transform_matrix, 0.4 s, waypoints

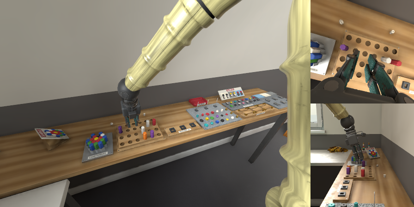R 629 14 100, 30 5 -95, 14 -99 0, 26. Camera 138 -17 511, 83 -16 -53, -19 -98 0
matrix: 0.945 0.141 0.295 0.629 0.133 -0.990 0.046 0.014 0.299 -0.004 -0.954 0.100; gripper: 0.026

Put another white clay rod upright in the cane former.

matrix: 0.945 0.138 0.295 0.637 0.133 -0.990 0.040 -0.035 0.298 0.001 -0.955 0.095
